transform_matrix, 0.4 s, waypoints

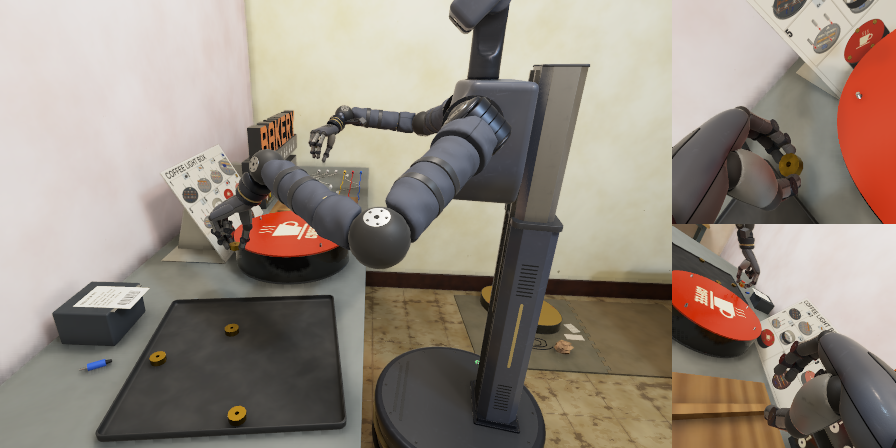R 550 -302 209, 14 41 -90, 30 85 43, 35, tips 15 22 125, 24 71 126, 6 72 125, -10 40 66, -21 39 60. L 572 305 127, 2 0 -100, -100 8 -2, 19, tips 15 -30 124, 24 -65 125, 6 -63 125, -10 -41 58, -21 -41 52. Base. Camera 134 1036 504, 24 -90 -37, -97 -26 0
right matrix: -0.942 0.303 0.145 0.550 0.335 0.848 0.410 -0.302 0.002 0.435 -0.900 0.209; gripper: 0.035; thumb: 0.015 0.022 0.125; index: 0.024 0.071 0.126; middle: 0.006 0.072 0.125; ring: -0.010 0.040 0.066; little: -0.021 0.039 0.060
left matrix: -0.082 -0.996 0.020 0.572 -0.997 0.082 -0.005 0.305 0.003 -0.020 -1.000 0.127; gripper: 0.019; thumb: 0.015 -0.030 0.124; index: 0.024 -0.065 0.125; middle: 0.006 -0.063 0.125; ring: -0.010 -0.041 0.058; little: -0.021 -0.041 0.052
base: 0.000 0.000 0.000

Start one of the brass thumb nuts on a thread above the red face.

right matrix: -0.942 0.303 0.145 0.550 0.335 0.848 0.411 -0.302 0.001 0.436 -0.900 0.209
left matrix: -0.083 -0.996 0.015 0.597 -0.997 0.083 0.000 0.196 -0.001 -0.015 -1.000 0.127; gripper: 0.005; thumb: 0.016 -0.039 0.122; index: 0.023 -0.060 0.124; middle: 0.006 -0.058 0.123; ring: -0.010 -0.042 0.056
